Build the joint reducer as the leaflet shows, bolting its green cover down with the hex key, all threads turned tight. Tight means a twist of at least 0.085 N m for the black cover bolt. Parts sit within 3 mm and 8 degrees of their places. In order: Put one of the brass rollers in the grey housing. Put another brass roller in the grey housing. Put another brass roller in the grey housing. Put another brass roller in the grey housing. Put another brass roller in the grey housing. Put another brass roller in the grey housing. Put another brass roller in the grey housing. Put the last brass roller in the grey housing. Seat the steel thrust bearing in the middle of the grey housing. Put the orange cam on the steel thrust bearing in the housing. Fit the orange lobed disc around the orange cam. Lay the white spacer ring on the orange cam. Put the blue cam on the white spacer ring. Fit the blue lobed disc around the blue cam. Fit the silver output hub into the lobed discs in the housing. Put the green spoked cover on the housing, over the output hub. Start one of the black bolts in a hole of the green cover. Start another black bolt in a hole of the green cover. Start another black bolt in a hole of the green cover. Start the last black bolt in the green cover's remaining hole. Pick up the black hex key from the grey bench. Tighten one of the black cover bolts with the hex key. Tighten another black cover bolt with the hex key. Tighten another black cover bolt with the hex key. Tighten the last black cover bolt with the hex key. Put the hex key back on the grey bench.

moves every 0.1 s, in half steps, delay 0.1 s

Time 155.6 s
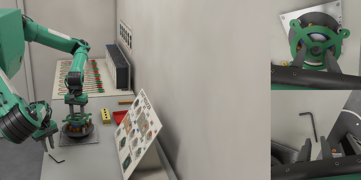C522 R401699556510599510426514434022e408616464 L425685611500600500402500519044e416615702

L498508500
hold
hold
hold
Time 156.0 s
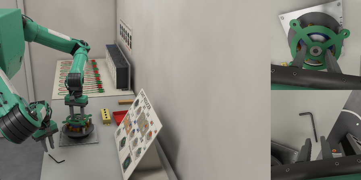C522 R401699556510599510426514434022e408616464 L425686611500600500402500519044e415615702

L498504500
L498512500
L498516502
L498516502
L498512500
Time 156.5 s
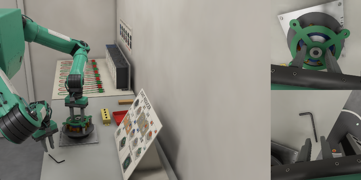C522 R401699556510599510426514434022e408616463 L425689611500600500402500519044e415617701

L498508500
hold
hold
L498502500500500500510
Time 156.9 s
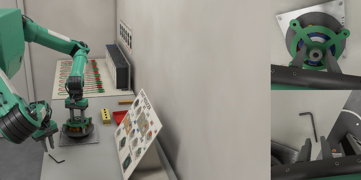C522 R401699556510599510426514434022e408616463 L425690611500600500402500520044e414617701

L498502500500500500509
hold
hold
L498496502
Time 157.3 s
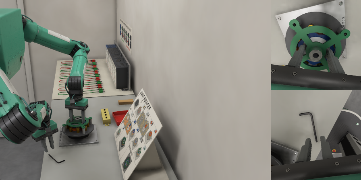C522 R401699556510599510426514434022e408616464 L425691611500600500402500519053e414617701

L498478502
L500460504
L506462519500496500500
L515476541500492500500
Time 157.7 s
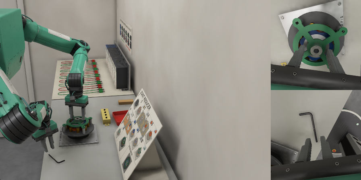C522 R401699556510599510426514434022e408616464 L426686612500600500402500519053e415615702

R498498502 L530490569500480500500
L539498594500468500470
L544504608500458500500
L546508610500452500500
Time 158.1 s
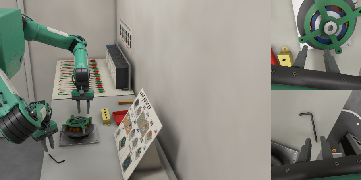C522 R401699556510599510426514434022e408616464 L433684628500600500400500501028e409611713

L546512608500448500500
L546512606500446500500
L546516608502446500500e458484543
L546520606502448500500e466484534
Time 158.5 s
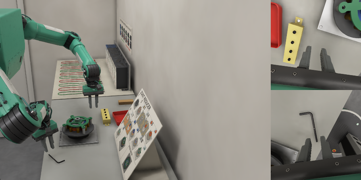C522 R401699556510599510426514434022e408616464 L444687654499600500409499459023e396607729

L546526604502454500500
L541530594500462498500
L530532573500476498500
L517528546500488500500
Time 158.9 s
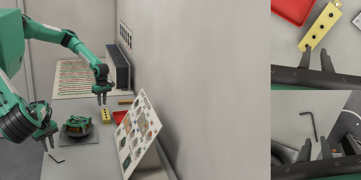C522 R402699556510599510426514434022e408616464 L452693672500600500423500436023e390605733

L508516521
L503504506
L498498498502500498500
L498498498
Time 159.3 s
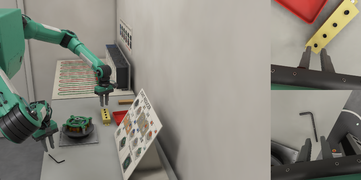C522 R401699556510599510426514434022e408616464 L454696676500600500425500434023e389606734

hold
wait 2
L498498496
hold
hold
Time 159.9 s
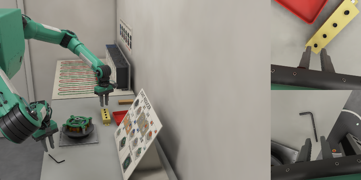C522 R401699556510599509426514434022e408616464 L454696676500600500425500434023e389606733

hold
L500514500
L500530502
L498536500
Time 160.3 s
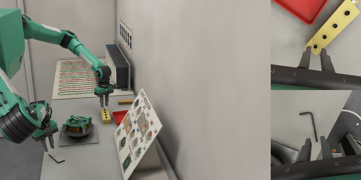C522 R401699556510599510426514434022e408616464 L454698676500600500425500434023e389607733

L498530500
L498518500
hold
hold
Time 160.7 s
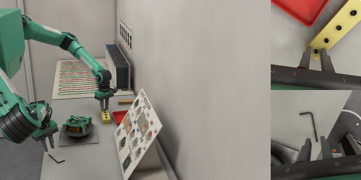C522 R401698556510599510426514434022e408616464 L454703676500600500425500434023e390610731

hold
L498500500500500500477
hold
hold
hold
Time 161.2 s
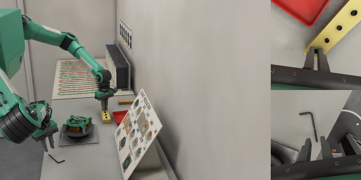C522 R401699556510599509426514434022e408616464 L454703677501600500425501434008e390610731

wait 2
L496476496
L493452493500496502500
L483436478500476500500
R498498498 L468436461500454500500
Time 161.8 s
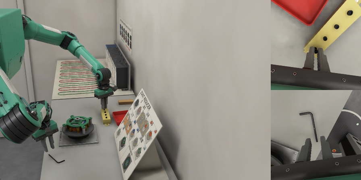C522 R402699556510599509426514434022e408616464 L454699676500600500426500433008e389608733

L456450447500436500500e500496502
L451462439500424500500
L451472435500416500500
L451478437500412502500
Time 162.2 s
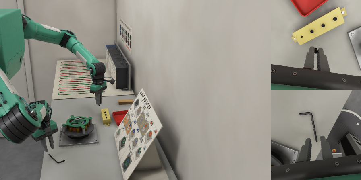C522 R401698556510599509426514434022e408616463 L446688666501600500461500408008e388607734

L451482439500412502500
L451484441500412500500
L449486439500412500500e508532477
L449488439500412500500
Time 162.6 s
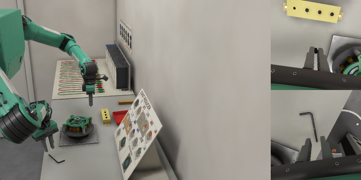C522 R402698556510599510426514434022e408616463 L434684651500600500532500405008e388615730

L449490437502412500500
L446494434500416500500
L446494432500422500500
L446496434500434500500
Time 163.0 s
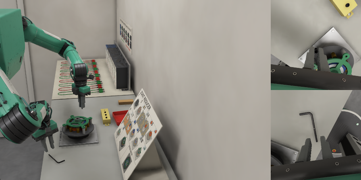C522 R401698556510599510426514434022e408616463 L425682639501600500577499437008e389622724

L454500445500454500500
L465504460500476500500e509526469
L481502478500490500500
hold
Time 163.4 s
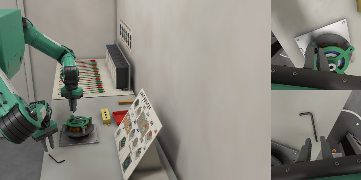C522 R401698556510599510426514434022e408616463 L416683627501600500594499467008e390632716

hold
hold
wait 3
L498500502
hold
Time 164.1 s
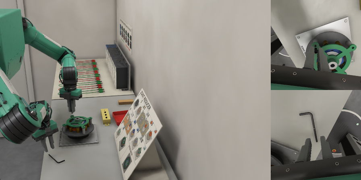C522 R401698556510599510426514434022e408616463 L415683626501600500595499469008e390632715

hold
hold
L496504500
L496508500
L496510500
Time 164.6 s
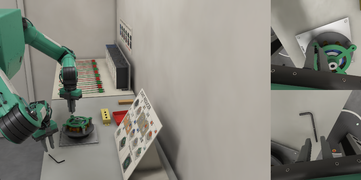C522 R401698556510599510426514434022e408616463 L415684626501600500595499469008e390632716

L498510500
L498508500
L498508500
L498508500
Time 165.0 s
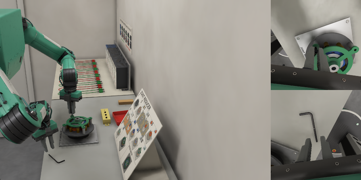C522 R401698556510599510426514434022e408616463 L415686626501600500595499469008e389633716

L498508500
L498504500
hold
hold
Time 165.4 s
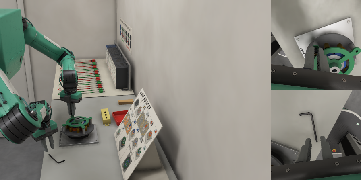C522 R401698556510599510426514434022e408616463 L415687626501600500595499469008e389633715

L498500500
hold
L498502500
L498502500
L498504500
hold
